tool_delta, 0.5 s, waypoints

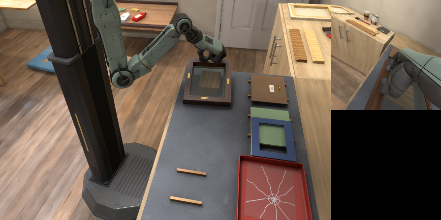R 191 736 1151, 7 97 21, 99 -4 -16, 14, tips 22 33 129, 24 78 132, 8 54 76, -13 51 67. Base. Camera 831, -3 67 74, 100 4 0

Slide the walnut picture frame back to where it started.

R304486468500493500486t501512495i502486493m500499500r500500500 B500500500
